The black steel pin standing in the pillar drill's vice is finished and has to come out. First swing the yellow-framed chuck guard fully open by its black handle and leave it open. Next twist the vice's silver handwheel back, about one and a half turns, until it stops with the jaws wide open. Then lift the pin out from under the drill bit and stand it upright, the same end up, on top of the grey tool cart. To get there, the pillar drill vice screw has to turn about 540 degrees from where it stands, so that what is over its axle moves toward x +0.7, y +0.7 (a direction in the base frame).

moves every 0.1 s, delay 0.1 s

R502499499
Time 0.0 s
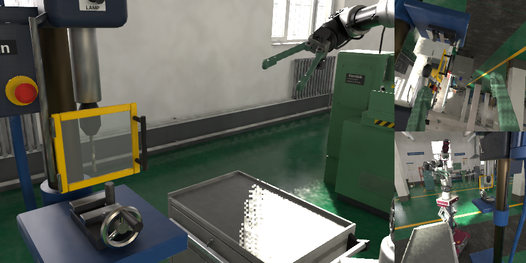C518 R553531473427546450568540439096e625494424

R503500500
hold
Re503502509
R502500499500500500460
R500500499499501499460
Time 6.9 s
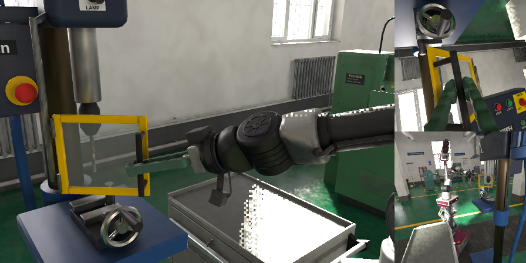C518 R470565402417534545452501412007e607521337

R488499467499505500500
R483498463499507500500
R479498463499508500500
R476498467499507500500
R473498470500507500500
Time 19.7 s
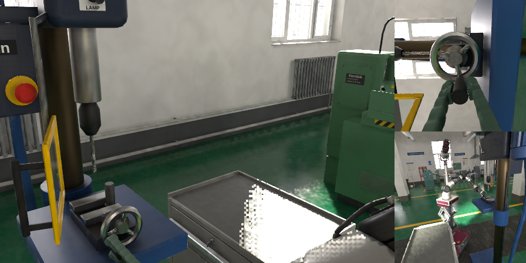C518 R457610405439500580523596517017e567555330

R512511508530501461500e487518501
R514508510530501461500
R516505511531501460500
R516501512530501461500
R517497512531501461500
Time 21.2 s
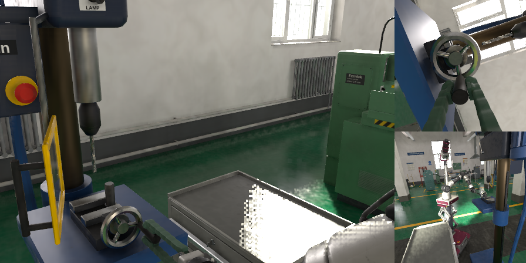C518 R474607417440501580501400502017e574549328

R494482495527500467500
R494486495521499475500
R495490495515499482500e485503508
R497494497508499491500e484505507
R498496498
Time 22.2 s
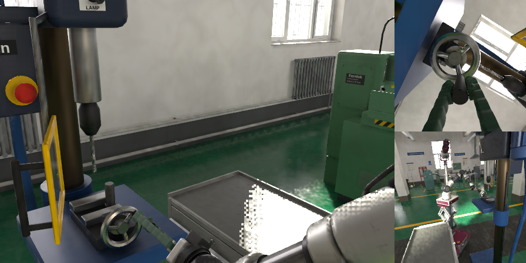C518 R471600415440500580446426460017e575543331

hold
R502499501500500500500
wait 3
R501498500494500510512
R500498499487500519500
R499498498480499526500
R500499498474499533500e486510502
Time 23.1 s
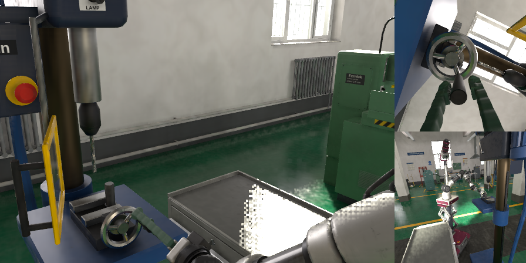C518 R471600415440499580457416467030e575544331

R502499499471500538500
R502499500469500541500
R502500499469499541500e487513501
R502499499469499541500
R502499500468500541500
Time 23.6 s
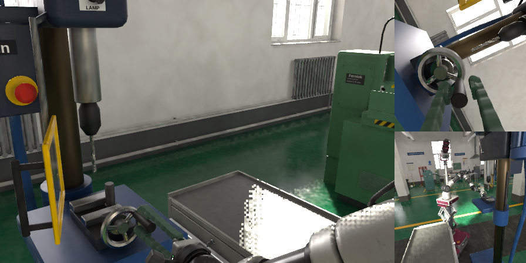C518 R471600415440500580525405518030e576546329

R502498500467500542500
R502499499468500541500
R502499500468500542500e486515500
R501499500468500543500
R502499500469499542500
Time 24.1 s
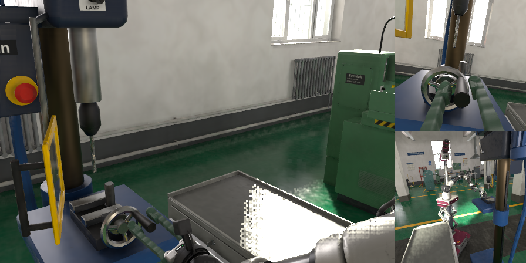C518 R471600415440500580577473558030e578549326

R502499499468499542500e488516498
R502499499467500542500
R502499500468500542500
R502499500468500542500
R502499499468500542500
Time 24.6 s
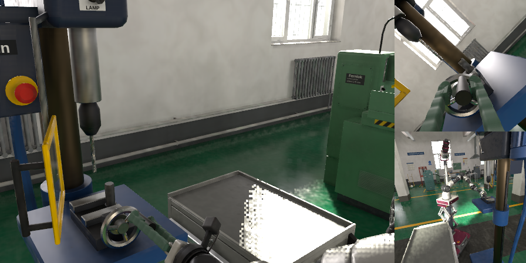C518 R471600415440501580561565545030e579554322

R502499500469500541500
R502499500471499539500
R502499500473499536482e486516501
R502499500478500529500
R501498500485500519500e482500509
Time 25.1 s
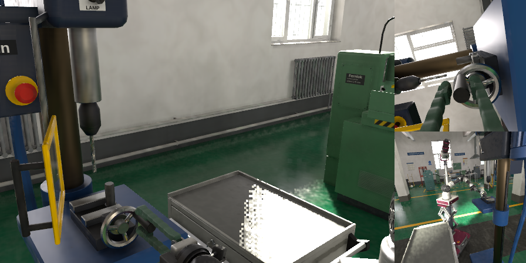C518 R471600415439500579493600495026e582564317

R500496499497500504500e480489514
R498494497509500489500e478484517
R494491495519500476492
R491491492526500467500e477489517
R488493490529499463500e476494516
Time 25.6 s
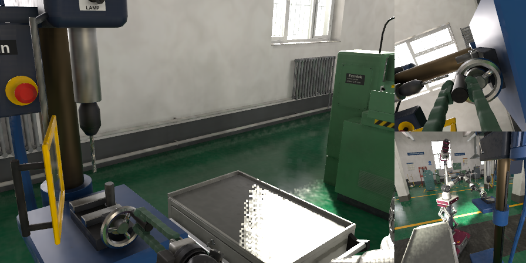C518 R469599414440501580497600496017e580556321

R487495489531499460500
R486498489532499459500
R487502489532499459500
R487505490532499458500
R488508490532499457500
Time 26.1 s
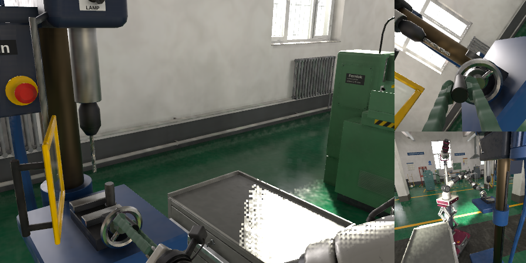C518 R462598408441500580562564546017e574550327

R490511492532499457500
R493513494531500458500
R495515496532500458500
R498516497532500457500
R501517500532500457500e481523502
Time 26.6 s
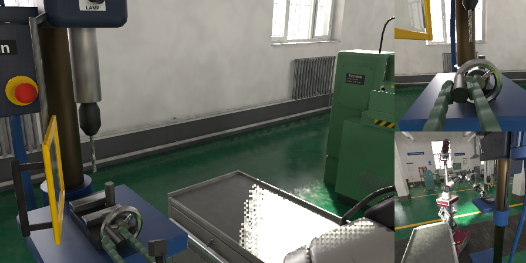C518 R458605405440499580577472558017e568552330

R504516502532500458500e483524500
R507516504533501457500
R509514506532501458500
R511511508531501460500
R512508508528501464500
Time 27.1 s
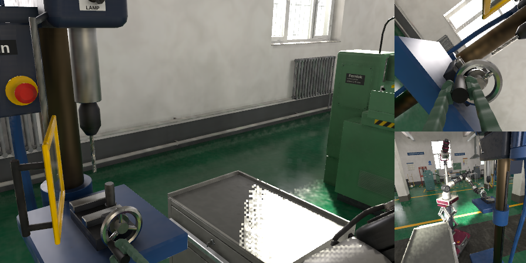C518 R460614407439500579524404518017e566556329

R510505507522501472500e489514502
R508502506516501480500e490517500
R505500504509501490500e489514502
R503499502503501497500e487511505
R502499501
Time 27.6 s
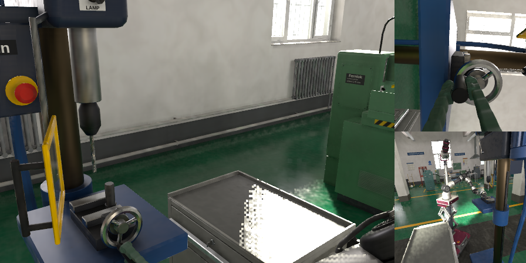C518 R464617410439500579478404483017e567558328

hold
R502499501501500500500
R504499502504500495500
R505499504508500490500
R506499504510500488500
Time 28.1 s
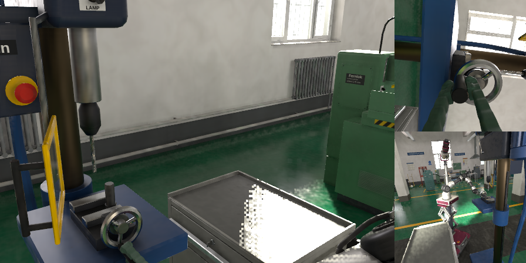C518 R464617410439500580472406479017e568558328

R506499504510500488500
R506498504510500488500
R507498505510500487500
R507497505510500487500
R502499501498500504500
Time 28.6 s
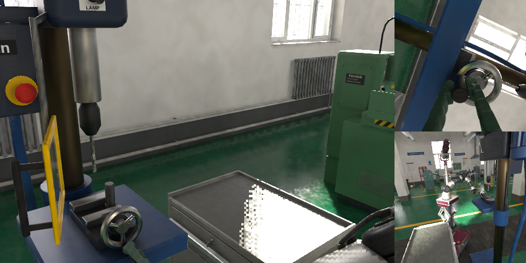C518 R466617411439501579451421463018e568557328

hold
hold
hold
hold
hold
R502500500499500501511
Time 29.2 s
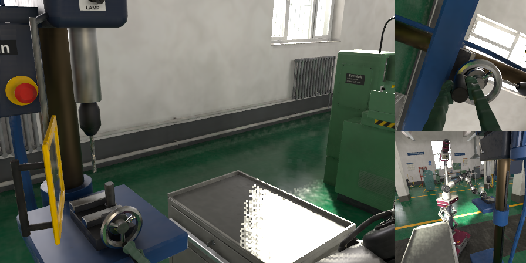C518 R466617411439500579455417466017e568558328

hold
hold
hold
R502498499
R502498498
